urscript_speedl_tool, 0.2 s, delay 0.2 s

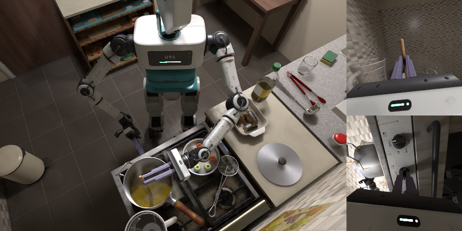R -187 1182 397, 50 0 -86, 26 96 14, 11. L -117 848 182, -88 -16 -44, -45 0 90, 11. Base. Camera 1978, -1 88 48, 100 1 0

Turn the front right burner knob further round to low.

speedl(in_tool([0.000, 0.000, 0.000, 0.00, 0.00, 0.00]), a=5) # right
rq_move(255) # right
speedl(in_tool([-0.003, 0.001, 0.000, 0.03, 0.00, 0.01]), a=5) # left
rq_move(254) # left
set_base([0.000, 0.000, 0.00])
